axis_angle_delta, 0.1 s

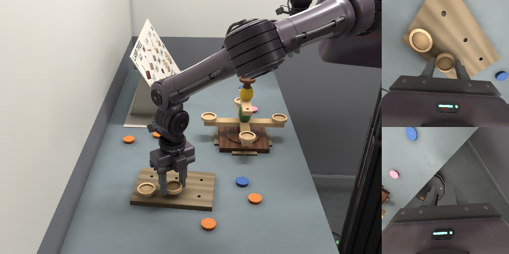R 215 -429 172, 0 0 -100, -42 -91 0, 43. L 459 343 44, 0 0 -100, -65 -76 0, 48. Base. Camera 166 1192 764, 24 -83 -51, -96 -28 1

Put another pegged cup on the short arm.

right position: 0.0 0.0 0.0
left position: -1.7 -2.9 3.1; rotation: -0.01 0.01 -1.00 7.6; gripper: 3.8
base: 0.0 0.0 0.0
